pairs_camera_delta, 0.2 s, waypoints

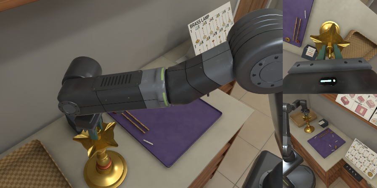R -138 115 674, -1 69 72, -22 70 -68, 25. Base. Camera 835, 1 -69 -72

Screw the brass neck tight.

position x=+1 y=+1 z=+0 rotation rx=-0.3 ry=+19.8 rz=+20.5 grip=-24 | base forward=+0 left=+0 turn_left=+0.0
